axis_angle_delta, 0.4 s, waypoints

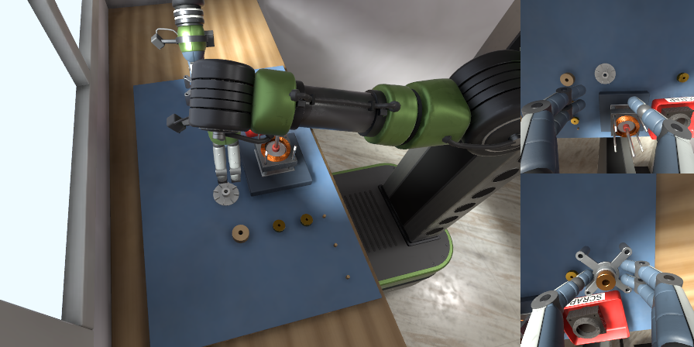R 604 -230 80, 0 0 -100, -9 -100 0, 37, tips 0 -27 145, 12 27 146, -12 26 146. L 585 48 140, -1 0 -100, -11 -99 1, 60, tips 0 38 145, 12 -38 147, -12 -39 147. Base. Camera 630 395 637, -17 -51 -84, -97 24 4

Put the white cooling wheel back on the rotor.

right position: 0.0 0.0 0.0; gripper: 2.2; thumb: 0.0 0.9 -0.2; index: 0.0 -0.8 -0.2; middle: 0.0 -0.8 -0.2
left position: 0.8 0.4 -7.6; rotation: 0.13 -0.14 -0.98 3.6; gripper: 6.6; thumb: 0.0 0.4 0.0; index: 0.0 -0.3 0.0; middle: 0.0 -0.3 0.0
base: 0.0 0.0 0.0
